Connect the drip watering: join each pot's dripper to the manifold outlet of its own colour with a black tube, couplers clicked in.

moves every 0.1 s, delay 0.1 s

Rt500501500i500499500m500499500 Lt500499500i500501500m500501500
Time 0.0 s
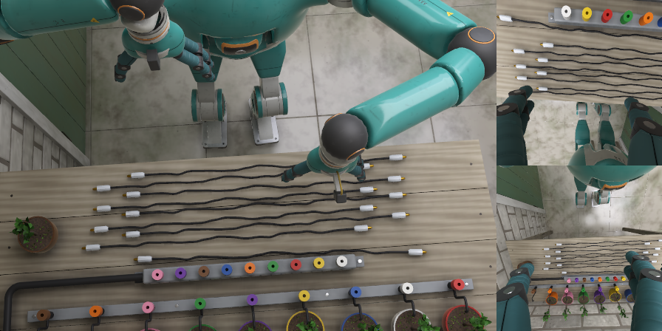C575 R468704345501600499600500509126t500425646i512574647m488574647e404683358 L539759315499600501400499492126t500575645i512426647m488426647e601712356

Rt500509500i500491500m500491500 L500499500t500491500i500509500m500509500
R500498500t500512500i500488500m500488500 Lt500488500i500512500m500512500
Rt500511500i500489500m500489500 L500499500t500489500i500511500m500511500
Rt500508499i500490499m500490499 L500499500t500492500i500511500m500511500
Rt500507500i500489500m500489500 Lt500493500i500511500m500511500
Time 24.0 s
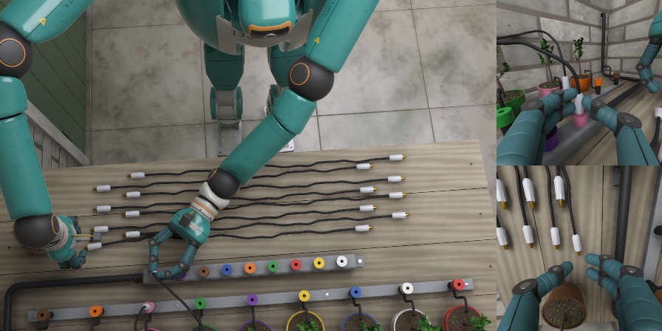C575 R411791283500600499507499400017t500482645i512516646m488516647e404696348 L455789270442501419419509558005t500511644i512490646m488489646e533747361

Lt500468479i500526485m500527485
hold
Lt500469480
L500509500
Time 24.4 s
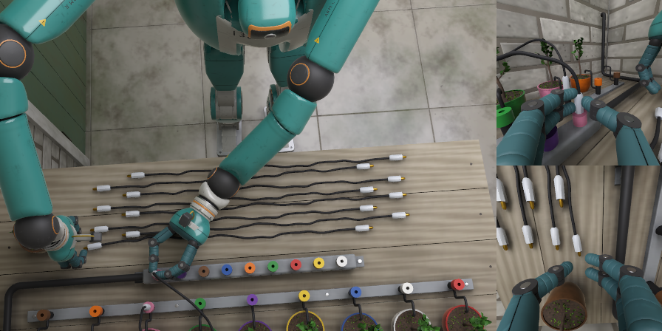C575 R411792283500600499507499400017t500482645i512516646m488516647e404696348 L455789270442501419419509558005t500511644i512490646m488489646e533747361

L500512500504500498500
L500515501505500497500
L500517501
L500518501504501498500
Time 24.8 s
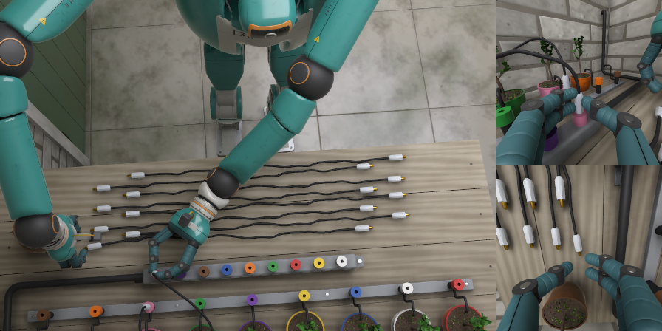C575 R411791283500600499507499400017t500482645i512516646m488516647e404696348 L454789270442503418419509558005t500511644i512489646m488489646e533746361

hold
L500515500
L500510500503500499500
L500506500502500500500
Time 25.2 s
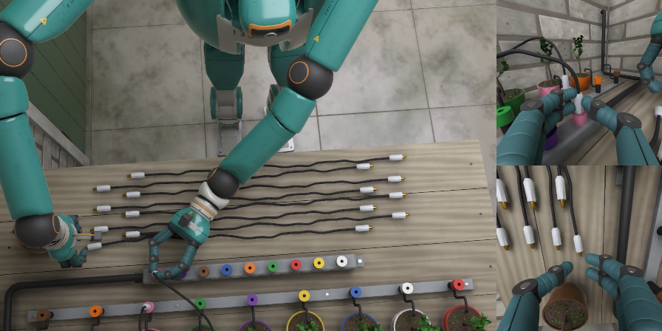C575 R411792283500600499507499400017t500482645i512516646m488516647e404696348 L455789270442503419419509558005t500511644i512489646m488489646e534746360

L500503500501501500500
L500501500500501499500
L500500500500500499500
L499499500
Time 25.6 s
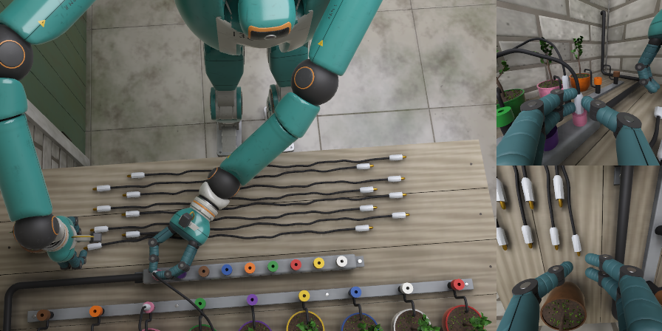C575 R411791283500600499507499400017t500482645i512516646m488516647e404696348 L455789270442503419419509558005t500511644i512490646m488489646e536746358

hold
hold
hold
hold
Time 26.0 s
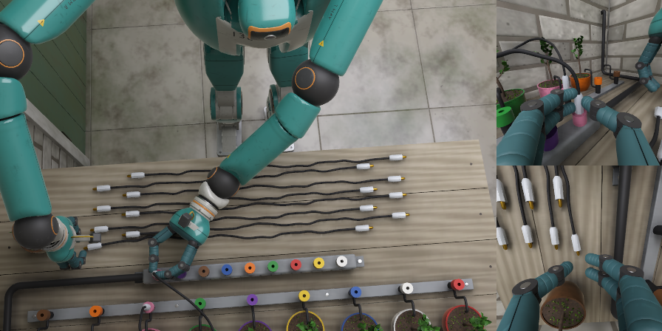C575 R411791282500600499507499400017t500482645i512516646m488516647e404695348 L455789270442503419419509558004t500511644i512490646m488489646e536745358

L500500500t500471482i500524487m500525487
L500501500t500483491i500514493m500515493
L500501501t500499499i500500499m500501498
L501501502t500506502i500495501m500495501
L504500507500500501500t500506502i500495501m500495500
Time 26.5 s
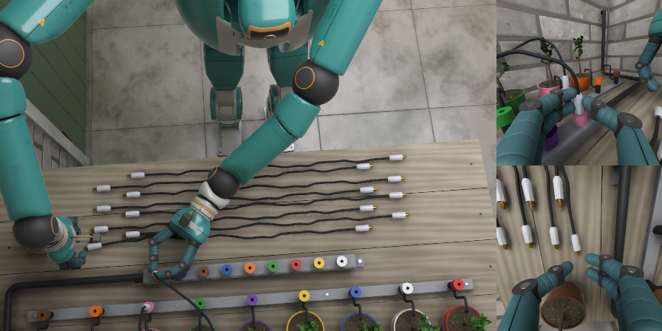C575 R410791282500600499507499400017t500482645i512516646m488516647e404696348 L455789271442503419419509558009t500513644i512487646m488487646e536745358

L509499513t500506502i500495501
L514494519501502500500t500502500i500498500
L516489522502504499500m500499500
L517487523502504498500m500501500e535474481
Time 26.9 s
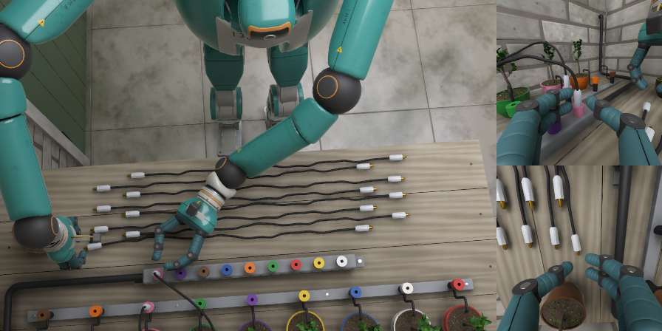C575 R411791282500600499507499400017t500482645i512516646m488516647e404696348 L460786278440504420421509560017t500517645i512484647m488483646e550739350

L518483524503505497500m500501500
L522469522506510495500
L528456519508515493500
L541457514510517490500
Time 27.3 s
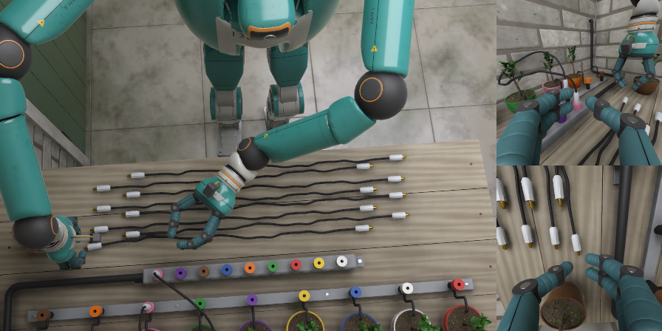C575 R410791282500600499507499400017t500482645i512516646m488516647e404696348 L470773288430515430431509571016t500517645i512484646m488484646e569718342

L553467509512516488500
L560477505513514486500
L564487503513512483500
L566492502512511481500
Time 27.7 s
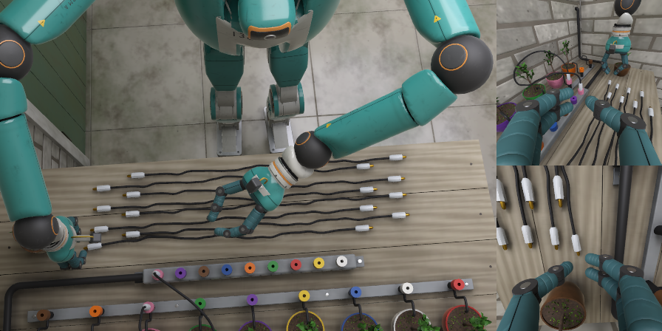C575 R411791282500600499507499400017t500482645i512516646m488516647e404696348 L495763292423542451449507586016t500517645i512484646m488484646e594694347

L567495501511510480500
L567497501510510479500
L566499501509509478500
L566501501508509477500
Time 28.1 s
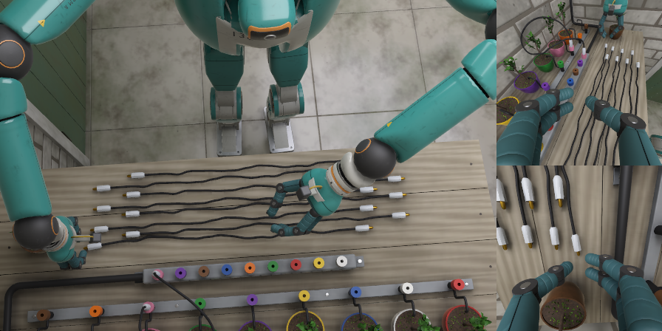C575 R411791283500600499507499400017t500482645i512516646m488516647e404696348 L523761293434569470465507593016t500517645i512484646m488484646e610686356

L566502500508508476500e507483511
L565505500508507475500e498482506
L563509501508507474500e492485501
L560520501509506472500e486492494
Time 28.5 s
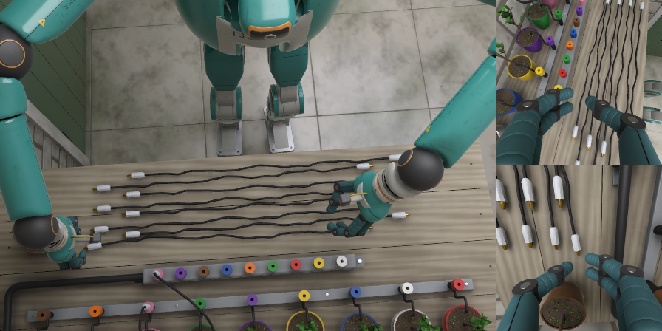C575 R411791283500600499507499400017t500482645i512516646m488516647e404696348 L552764294461591485479507598016t500517645i512484646m488484646e611679360

L553531500509506472500e479500486
L537545499507507475500e475514479
L522554498506507479500e475528477
L510548499504504486500e481529482
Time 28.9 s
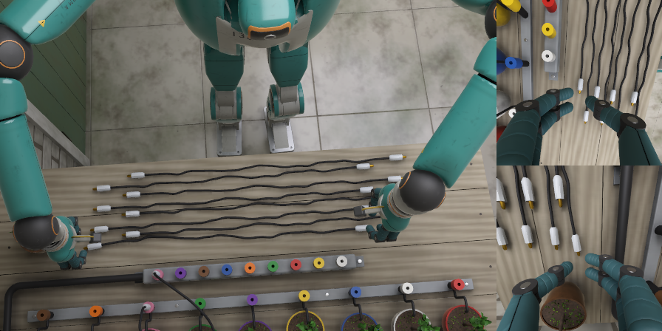C575 R410791282500600499507499400017t500482645i512516646m488516647e404696348 L569783295495600499491501600016t500517645i512484646m488484646e602685352

L503533500e490521490
L501517500
hold
hold
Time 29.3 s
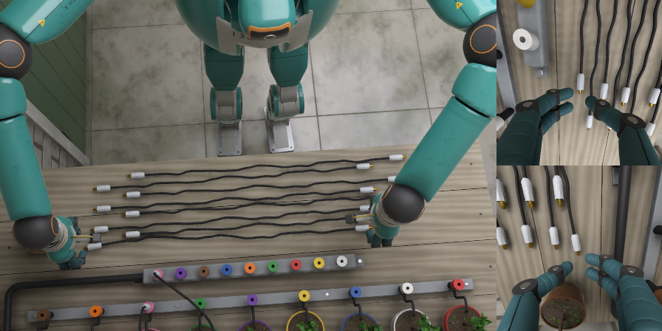C575 R411791282500600499507499400017t500482645i512516646m488516647e404696348 L570792295500600499492501600016t500517645i512484646m488484646e599691350

hold
R513510502500492500500 L490509496
R525518504500486500500 L482517493
R518518502500490500500 L487518496500499500500
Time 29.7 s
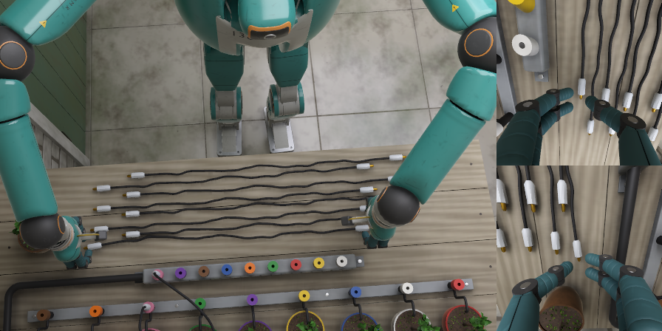C575 R416795284500600499517499402017t500482645i512516646m488516647e405697347 L566796294500600500492500600016t500517645i512484646m488484646e596694347

R507513500 L496513499
R501510500500500500500 L500509501
R500509501 L500509502
R500508500 L500508502
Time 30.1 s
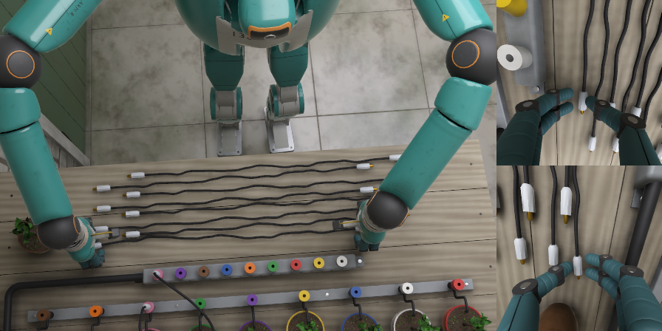C575 R418800284500600499520499402017t500482645i512516646m488516647e406700346 L565800293500600499491501600016t500517645i512484646m488484646e594697347

R499507500 L500507501
L500505500
L500503500
Rt500503499i500498499m500497499 Lt500499501
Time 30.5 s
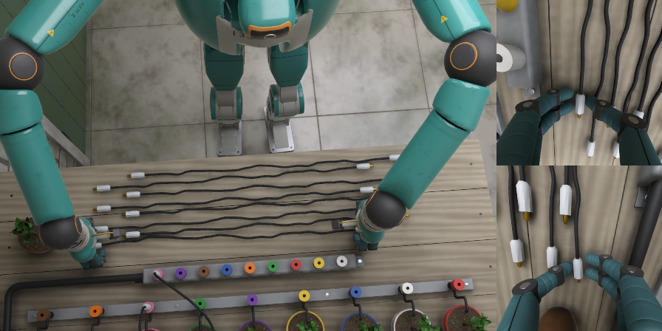C575 R418801284500600499520499402017t500482645i512516646m488516646e407701345 L565802294500600499491501600016t500518645i512484646m488484646e594698346

Rt500507498i500495499m500495498
Rt500512495i500491497m500490496 Lt500497500i500504500m500504500
Rt500521490i500484494m500484493 Lt500495500i500505500
R500501499t500529482i500477488m500476488 L500502499m500505500
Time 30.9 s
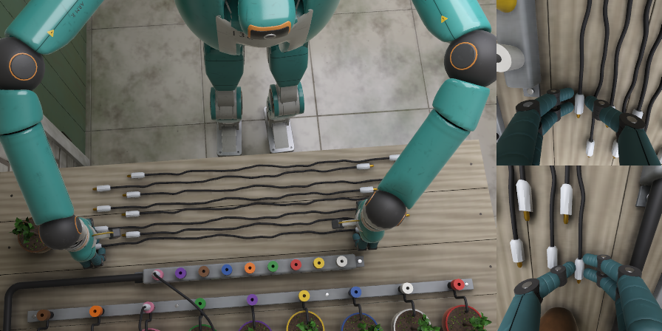C575 R418802284500600499520499402007t500488643i512512645m488512645e407702345 L565802294500600500491500600012t500516645i512486647m488486647e594698346

Rm500476488 Lt500495500i500505500m500505500
Rt500528483i500477489 Lt500501500i500505500m500500499
Li500505500m500499500
Lt500491497i500505498m500507498
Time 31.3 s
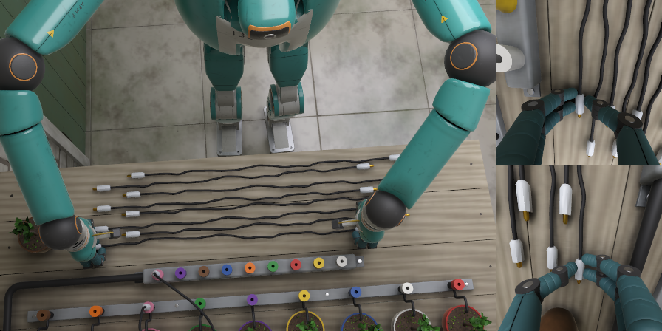C575 R418802284500600499520499402005t500489642i512511645m488511645e407702345 L565802294500600500491500600010t500516646i512490647m488487647e594698346

L500502500t500477490i500514493m500518493
Lt500466481i500523487m500526487
Ri500478489 Lt500465478i500526485m500528485
Rt500520490i500484493m500483493
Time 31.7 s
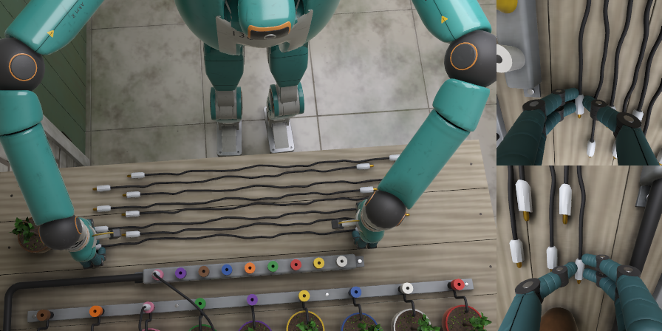C575 R418802284500600499520499402005t500489642i512511645m488511645e407702345 L565802294500600499491501600005t500512645i512491646m488489646e594698346

Rt500506498i500495498m500495498
Rt500495502i500503501m500503501
Rt500494503i500505502m500505502
Rt500494503i500505502
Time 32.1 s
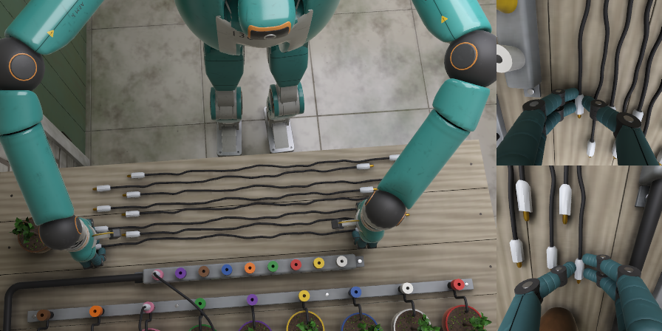C575 R418802284500600499520499402011t500486644i512513646m488514646e407702345 L565802294500600499491501600005t500512645i512491646m488489646e594698346

Rm500504502
Rt500496502i500503501
Ri500503501m500503501
Rt500496501
hold
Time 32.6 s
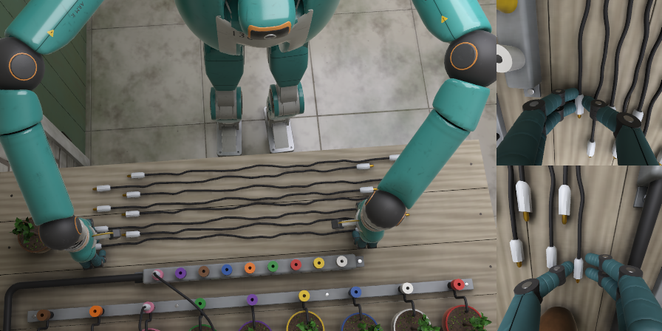C575 R418801283500600499520499402016t500484646i512517647m488516647e407701345 L565802294500600499491501600005t500512645i512491646m488489646e594698346

Rt500503500i500496500m500496500
Rt500505500i500495500m500495500
Ri500494500m500494500
Rt500506500i500494500m500494500
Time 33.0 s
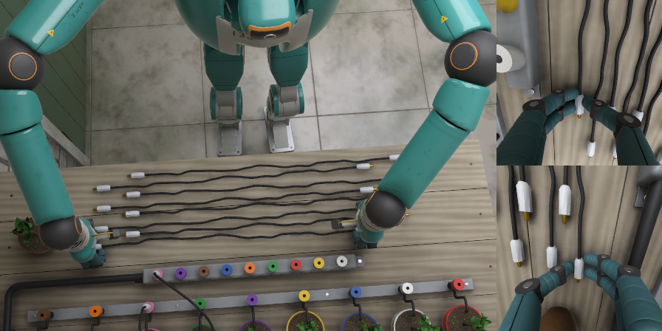C575 R418801284500600499520499402011t500485646i512513647m488513647e407701345 L565802294500600499491501600005t500512645i512491646m488489646e594698346

Rt500501499i500499499m500498499
Rt500514493i500490495m500489495
Rt500527485i500480490m500480490
Rt500535477i500473485m500473485
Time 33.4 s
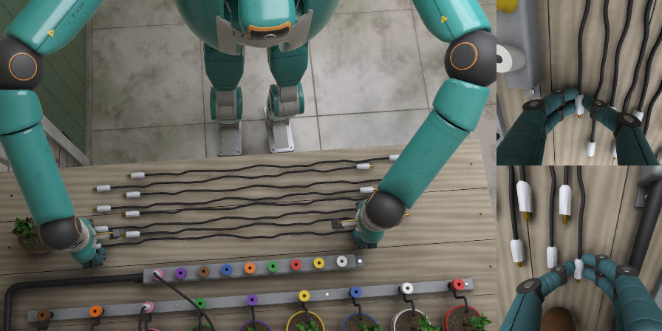C575 R418801283500600499520499402007t500487645i512511646m488511646e407702345 L565802294500600499491501600005t500512645i512491646m488489646e594698346

Rt500533479
hold
hold
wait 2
R500488500 L500487500
